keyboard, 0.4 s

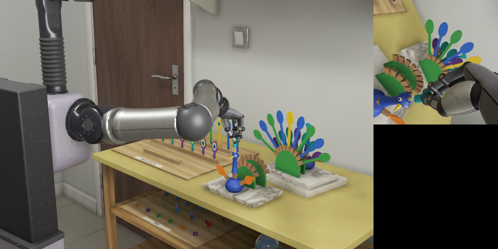R 151 467 1483, 22 97 -11, 71 -8 70, 0, tips 13 35 104, 20 43 105, 6 43 105, -8 36 47. Base. Camera 660, 0 27 96, 100 1 0

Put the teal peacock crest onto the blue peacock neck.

> d1 f6 w1 i2 q3 l3
